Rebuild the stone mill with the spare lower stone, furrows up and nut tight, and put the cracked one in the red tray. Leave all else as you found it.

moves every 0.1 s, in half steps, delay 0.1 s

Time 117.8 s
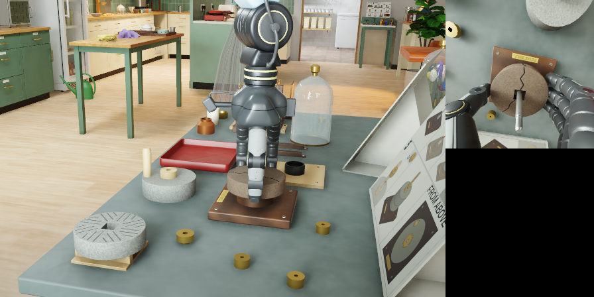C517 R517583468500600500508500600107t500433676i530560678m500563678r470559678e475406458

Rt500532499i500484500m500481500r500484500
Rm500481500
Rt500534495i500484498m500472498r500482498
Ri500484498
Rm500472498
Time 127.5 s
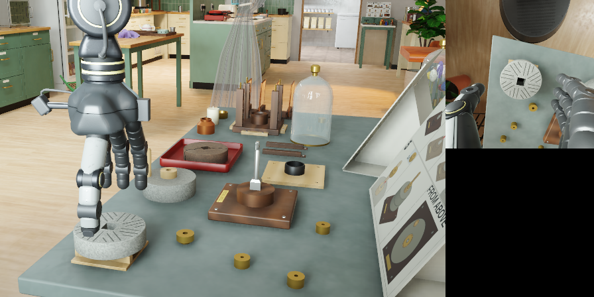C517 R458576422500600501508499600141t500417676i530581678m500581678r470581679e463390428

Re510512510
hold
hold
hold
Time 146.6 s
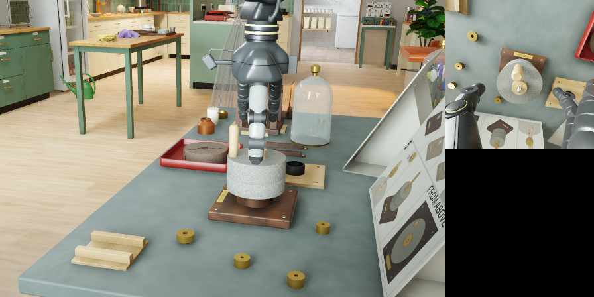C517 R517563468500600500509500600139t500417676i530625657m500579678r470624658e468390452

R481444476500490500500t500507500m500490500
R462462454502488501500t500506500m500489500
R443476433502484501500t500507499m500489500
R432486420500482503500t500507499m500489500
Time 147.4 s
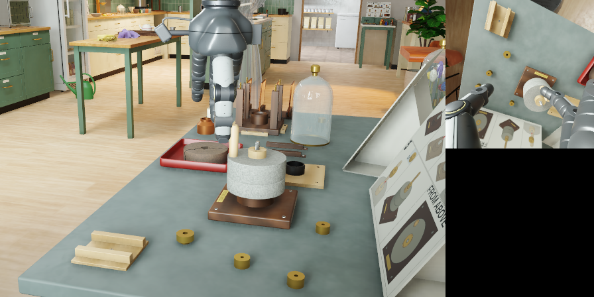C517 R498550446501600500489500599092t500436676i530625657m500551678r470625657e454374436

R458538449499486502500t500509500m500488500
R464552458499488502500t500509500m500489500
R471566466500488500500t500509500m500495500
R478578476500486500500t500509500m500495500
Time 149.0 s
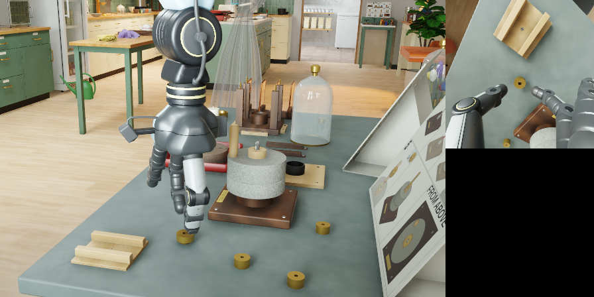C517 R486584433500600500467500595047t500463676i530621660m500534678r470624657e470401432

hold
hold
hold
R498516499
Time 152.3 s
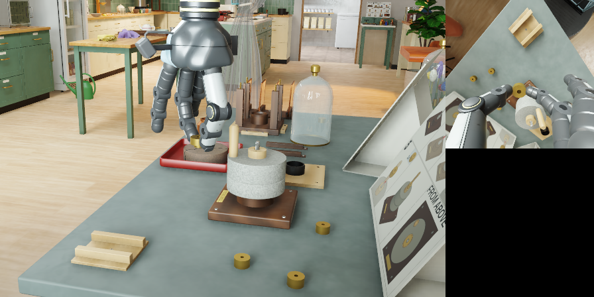C517 R492553440500600499448501585024t500474675i530595676m500521677r470603674e453376426

R553486559500488500500
R562494568500484500500
R567500577500482500500
R569508576501484498500
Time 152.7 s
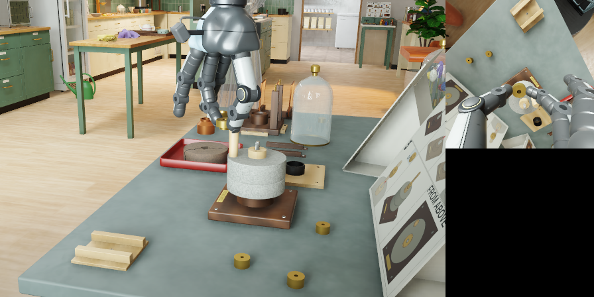C517 R503549452500600500440500580024t500474675i530595676m500521677r470603674e455377430

R564514572501484498500
R547524554501486498500
R529532534501490498500
R513536512
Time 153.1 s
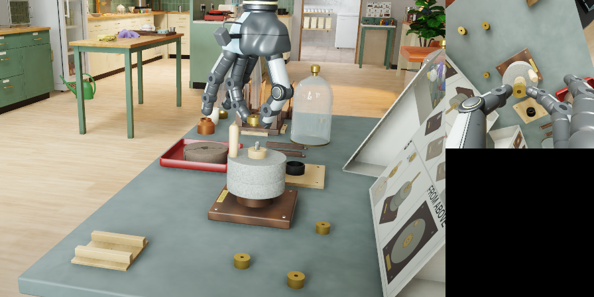C517 R516552467500600500431500572024t500474675i530595676m500521677r470603674e462385435

R503532502500498500500
R500520500
hold
hold
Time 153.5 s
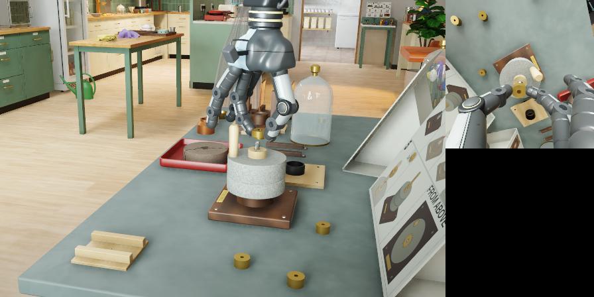C517 R518558468499600500429499571024t500474675i530595676m500521677r470603674e466391437

hold
hold
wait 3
R497504500
R496508502
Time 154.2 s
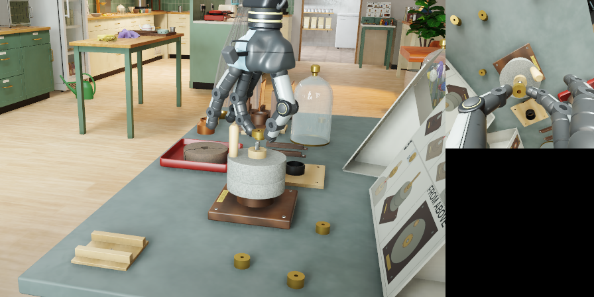C517 R518558468500600500429500571024t500474675i530595676m500521677r470603674e466391437

R496512502
R497510500
R498506499
R500502500
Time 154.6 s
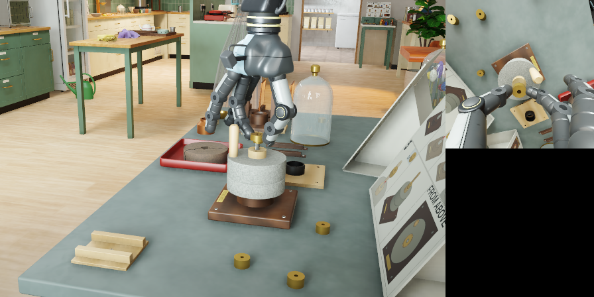C517 R517560469500600500429500571024t500474675i530595676m500521677r470603674e467392437

hold
hold
R500508500
R500514500500502500500
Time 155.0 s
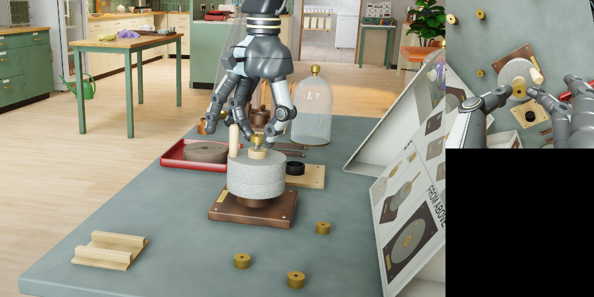C517 R517561469500600500429500571024t500474675i530595676m500521677r470603674e467392438

R500512500500516500500
R500502500500534500500
R500502500500568500500
R500504500498598499500
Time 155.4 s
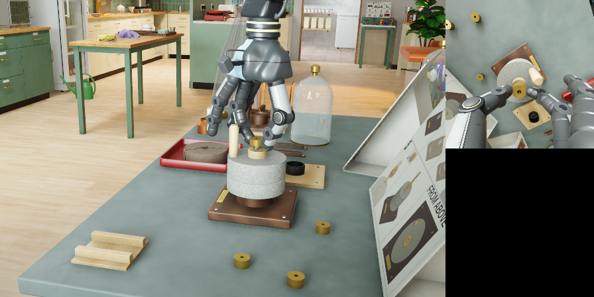C517 R517562468500600500438500578024t500474675i530595676m500521677r470603674e468393439

R500502500498614499500
R500502500498616499500
R500502500500616500500
R500502500500616500500
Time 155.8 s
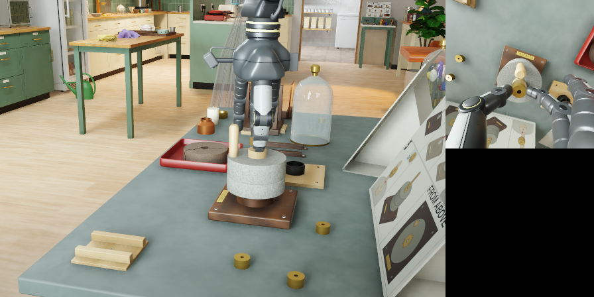C517 R517562468500600500507500600023t500475675i530595676m500521677r470602674e468390451

R498502499500616500500
R498502499499616502500
R498502499499616502500
R498502499498616499500
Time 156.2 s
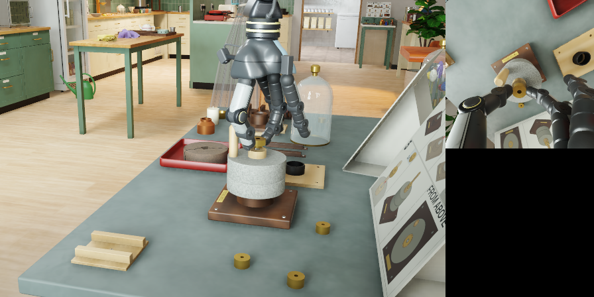C517 R517562468500600500578500562023t500475675i530595676m500521677r470602674e467389461

R497502500498616499500
R499502502500618500500
R499502502499618502500
R499502502497618500500
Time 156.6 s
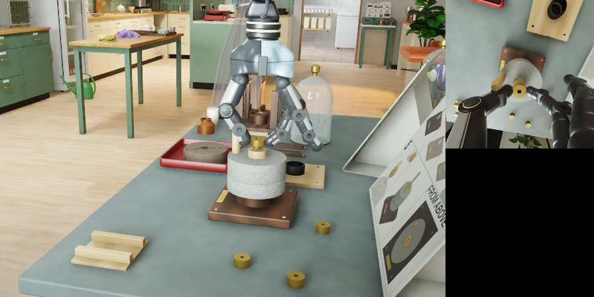C517 R517562468500600501599500485023t500475675i530595676m500521677r470602674e466389472

R499502502497616500500
R499502502498616499500e492516571
R500502503498618499500
R500502503498618499500
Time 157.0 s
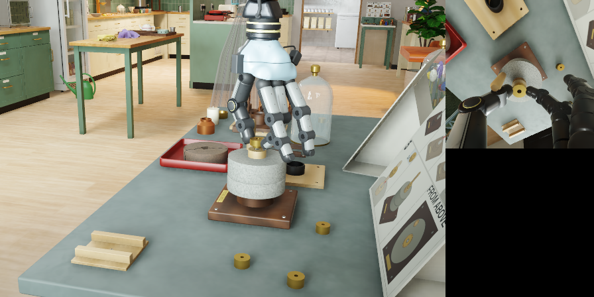C517 R517563468500600501556501417023t500475675i530595676m500521677r470602674e465391484

R502502501499614502500
R502502501499608502500
R503500500497604500500
R502500501498604499500
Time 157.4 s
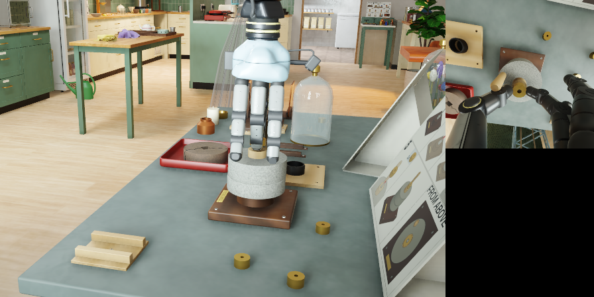C517 R517563468500600501479501402023t500475675i530595676m500521677r470602674e463395497

R503502500500602500500
R503500500500600500500
R503500500499598502500
R503500500499596502500
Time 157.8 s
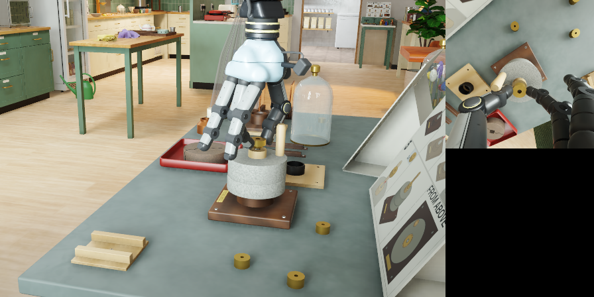C517 R517563468500600501420501440023t500475675i530595676m500522677r470602674e461400507

R502502497500594500500e489536552
R502502497500594500500e481558576
R502500497500596500500e471588603
R501500498500594500500e467604605
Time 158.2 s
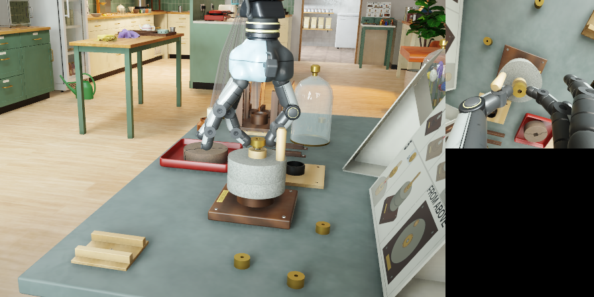C517 R517563469500600500400500503023t500475675i530595676m500522677r470602674e459408519

R502500497498580499500e474586575
R502500497500560500500
R502500497501532498500
hold
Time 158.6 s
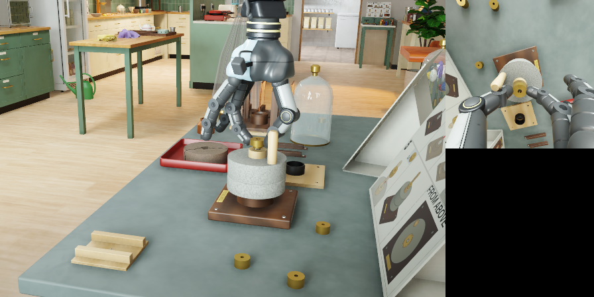C517 R517563469500600500417500556023t500475675i530595676m500522677r470602674e454423535

hold
hold
Rt500512496m500479492
R500504497500500500500t500506498m500490497r500503499
R500506497500498500500t500499500m500499500r500501500
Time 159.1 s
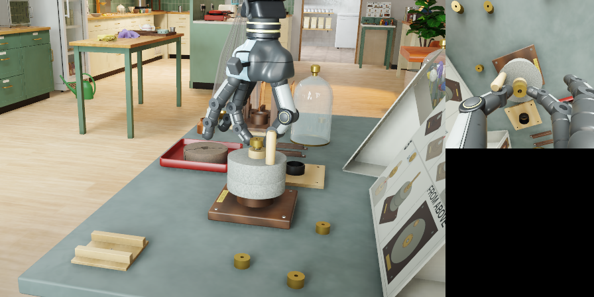C517 R517563469500600500420500559023t500476675i530595676m500522677r470602674e454423535

R500506497500492500500m500501500
R501506498500486500500t500499500r500498501e502502497
R500504497500472500500t500499500e502502497
R498502499502456501500t500498500i500504498m500501500r500501499
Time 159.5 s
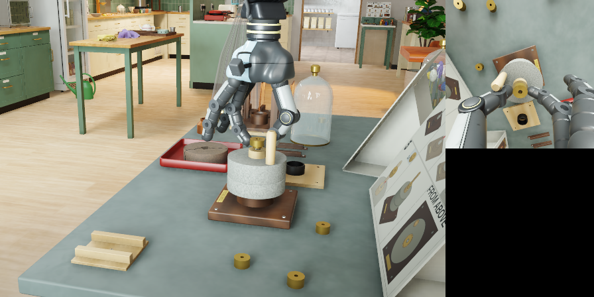C517 R517564468500600500417500555027t500474675i530595676m500525678r470603673e454424535

R498502499502434501500t500495500i500505498m500503500r500503498e519448454
R500502497500416500500t500495500i500505498r500502499e533408412
R500498497500408500500t500497500i500506497r500503499e536396387
R500496500502406501500i500514492r500512492e527422403
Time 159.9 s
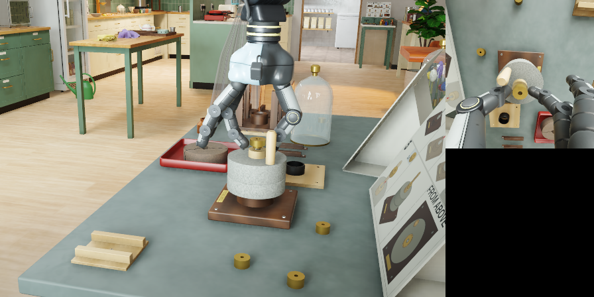C517 R517564468500600500401500514033t500471675i530599674m500527678r470604672e457414526

R500498503502406501500i500518488m500501500
R500500503500406500500t500499501i500517488r500515489
R500500500500408500500i500511492
R498498499502406501500i500507495r500508493
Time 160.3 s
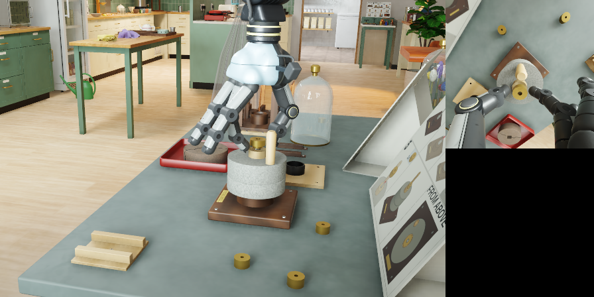C517 R517564469500600500414500448036t500469675i530617663m500529678r470616665e461402510

R498500499502404501500i500504497
R500500500502402501500r500504496
R498500499500398500500i500501499r500504496
R500498500500394500500r500505496e508480449
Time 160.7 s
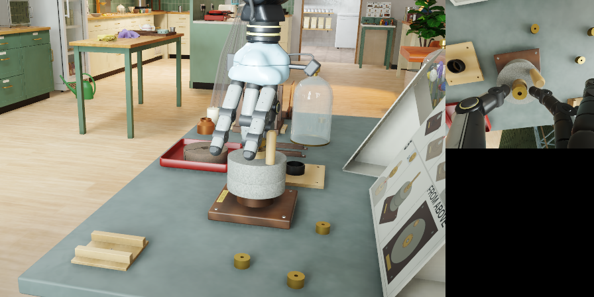C517 R517564468500600500467500406037t500468676i530624658m500529678r470621660e463397500

R500500500502390501500
R500500500502388501500r500503497
R503500500502388501500
R502500501502388501500
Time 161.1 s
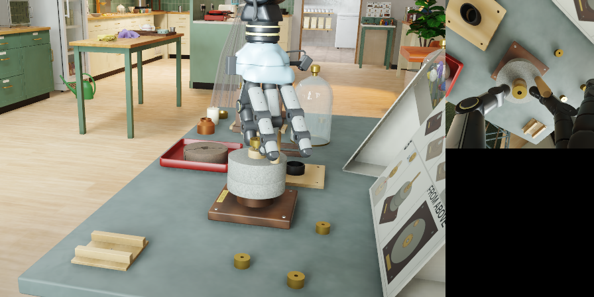C517 R517564468500600500544500410038t500468676i530625657m500529678r470625657e465393488

R500500503502388501500
R502500504502386501500
R500500503502386501500
R500500503502388501500
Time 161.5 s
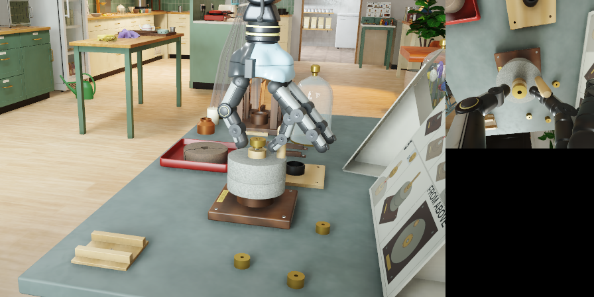C517 R517564468500600500595500470038t500468676i530625657m500530678r470625657e467391476

R499500504502388501500
R498500503500386500500m500499501
R498500503500386500500e504500458
R496502502502388501500
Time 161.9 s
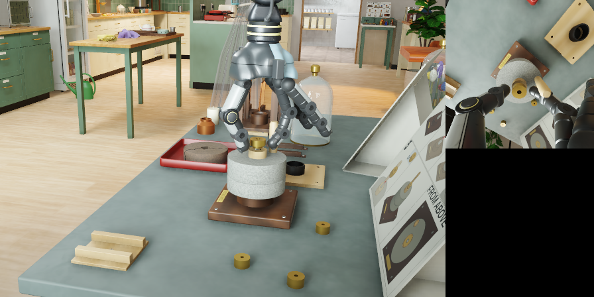C517 R518564468500600500588500548038t500468676i530625657m500530678r470625657e467390465

R496502502502388501500
R494502501500386500500m500499499
R494502501500386500500
R493502502499386502500
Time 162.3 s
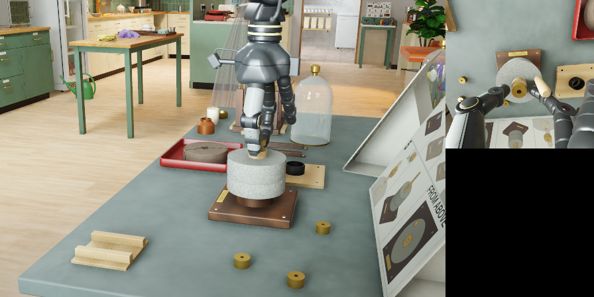C517 R518564468501600500525500597038t500468676i530625657m500530679r470625657e468391454

R494502498499388502500
R494502498502398501500
R494502495502418501500
R495500496500444500500
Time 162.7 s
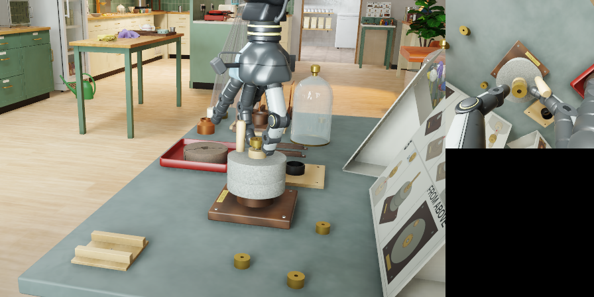C517 R518564469500600500449500586038t500468676i530625657m500530678r470625657e468393443

R495500496500474500500
hold
hold
R496500495t500502500m500498500
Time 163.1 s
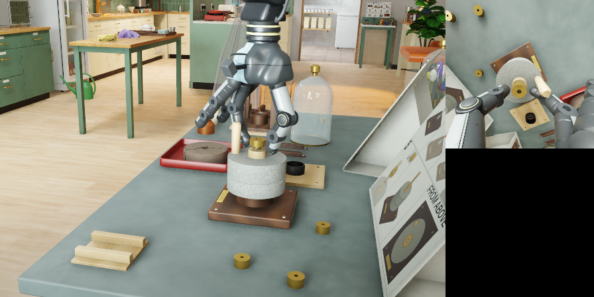C517 R518564469500600500429500570038t500468676i530625657m500530678r470625657e468394439

R496498495499506502500t500505500m500495500
R498498496499510502500t500508500m500491500
R498498496500516500500t500505500m500494500
R498500496500528500500t500505500m500494500
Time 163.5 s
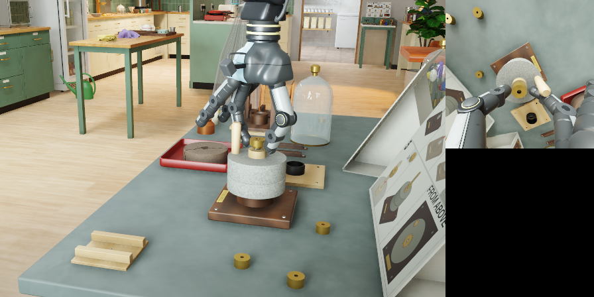C517 R518563469500600500431500572032t500472676i530625657m500527679r470625657e468394440

R497500498500546500500t500501499m500498499
R497500500500574500500t500512496i500497503m500481493r500497503
R497500500500598500500t500523490i500493506m500465483r500493506
R500500500500610500500t500531485i500493506m500455475r500493506
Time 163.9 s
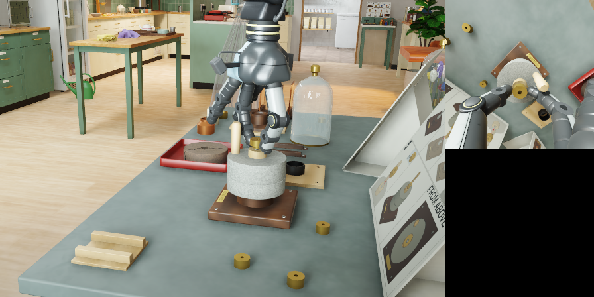C517 R517563468500600500459500591025t500475676i530624657m500523678r470624657e468392444

R500500500500612500500i500492506r500492506
R500498500500614500500t500530486i500492506r500492506
R500498500499612502500i500492506r500492506
R500498500499612502500i500492505r500492505
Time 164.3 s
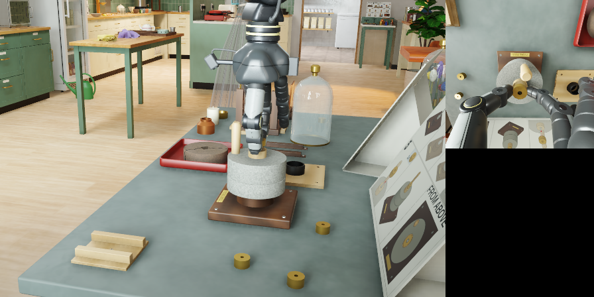C517 R517564468500600501537499593022t500476675i530615665m500522677r470615665e468390455

R500498500498612499500i500492505r500492505e494496565
R500498500498612499500i500493504r500492505
R500498500497612500500i500492504r500492505
R500498500499612502500
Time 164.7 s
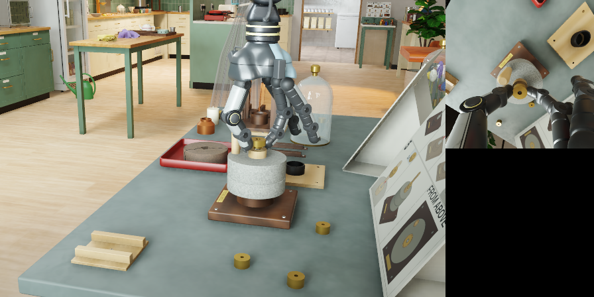C517 R517564468500600500593500537022t500476675i530605671m500522677r470605671e467390467

R500498500500612500500i500494503
R500498500498612499500i500494503
R500498500497612500500
R502496501497612500500
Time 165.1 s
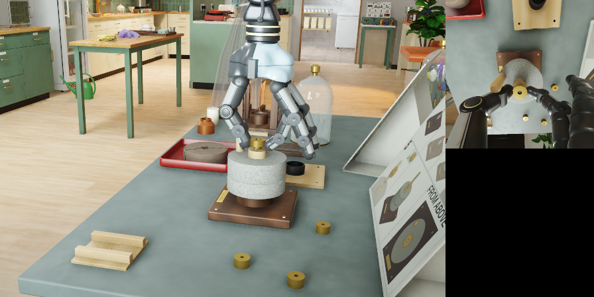C517 R517564468500600501591500458022t500476675i530598675m500522677r470600675e466391477

R502496501500612500500
R500498500500612500500
R501498498498612499500
R503496500497610500500
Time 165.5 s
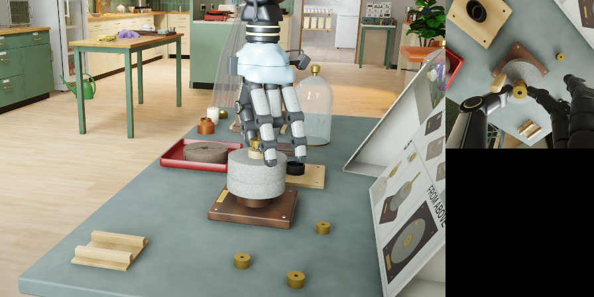C517 R517564468500600501532501405022t500476675i530595676m500522677r470599675e465393489

R503496500499608502500
R501496498500606500500
R501496498500602500500
R501496498499598502500e488528560
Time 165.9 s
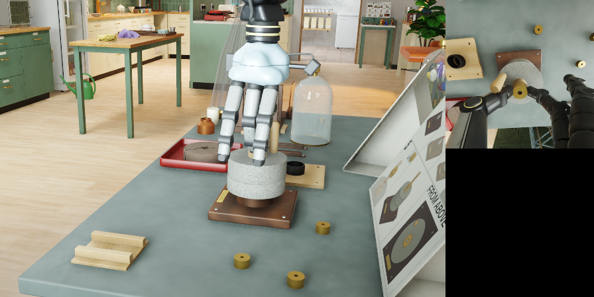C517 R517564469500600501457501410022t500476675i530595676m500522677r470599675e463398501

R501496498499596502500
R501496498498594499500
R501496498500594500500
R500496497500594500500e488536550
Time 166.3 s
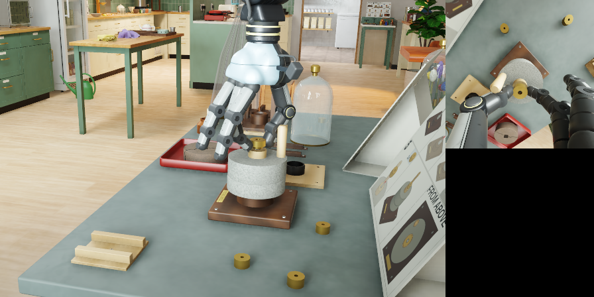C517 R517564469500600500409500459022t500477675i530595676m500522677r470599675e461403512

R500496497500596500500e477564582
R500496497500598500500e466592607
R501496498500590500500e466602599
R501496498500574500500e476570562
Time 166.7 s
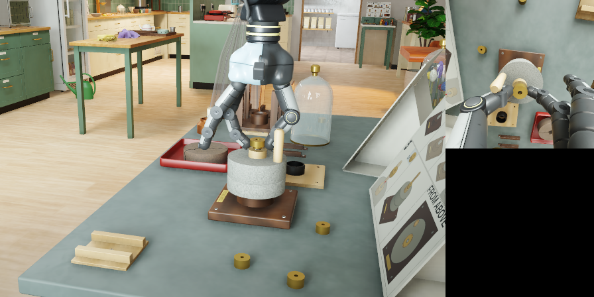C517 R517564469500600500403500526022t500477675i530595676m500522677r470599675e457416527

R501496498500550500500
hold
R500496497500506500500
hold
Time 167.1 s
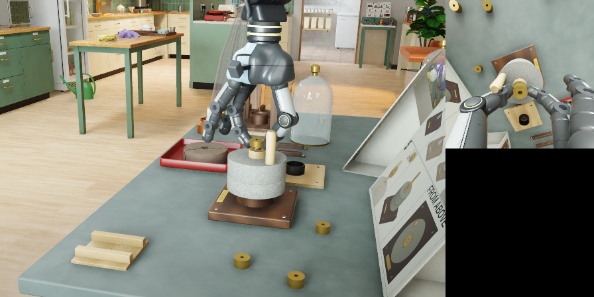C517 R517564469499600500420499560022t500477675i530595676m500522677r470599675e454425535

hold
R500496497501498498500t500522491m500465484
R501498498501494498500t500508497m500487496
R501500498500490500500t500499500m500499500
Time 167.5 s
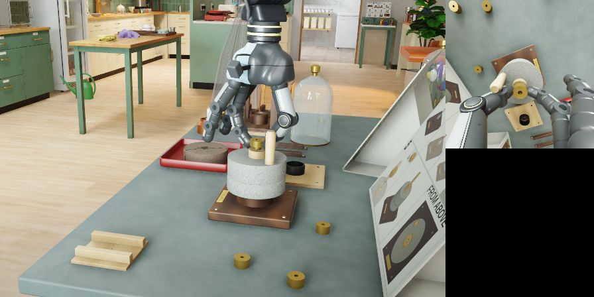C517 R517564469500600500420499560022t500477675i530595676m500522678r470599675e454425535

R500500500500484500500m500500499
R498500499500472500500t500499500m500499499e500500500
R497500498500456500500t500499500m500499499e502490494
R497502498500434500500t500497500m500501500e517448457
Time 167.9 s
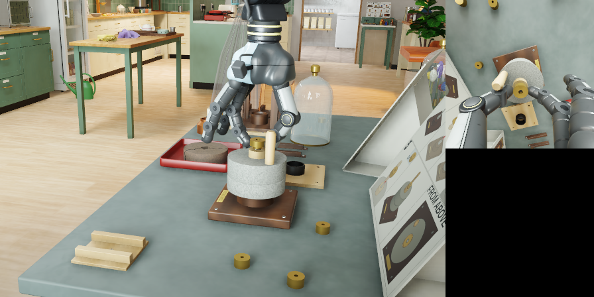C517 R518564469500600500414500550027t500475675i530595676m500525678r470599675e454425535

R497502498500416500500t500493500i500510495m500504500r500508495e531406414
R500500497500408500500t500493500i500517491m500505500r500514491e536394387
R500498500500406500500t500496501i500519489m500503500r500515490e526420405
R500496503500406500500i500516489r500515489
